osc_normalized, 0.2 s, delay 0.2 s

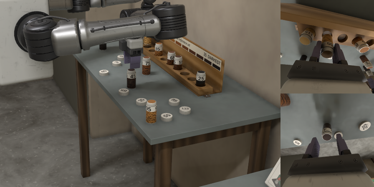R 434 -23 924, 0 0 -100, -9 -100 0, 51. L 697 326 924, 0 0 -100, -9 -100 0, 34. Base. Camera -304 -1460 1518, 43 80 -41, 88 -47 1

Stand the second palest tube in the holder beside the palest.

[0.000, 0.000, 0.000, 0.000, 0.000, 0.000, -0.08, 0.002, 0.001, -0.003, 0.000, 0.000, 0.000, 0.40, 0.000, 0.000, 0.000]
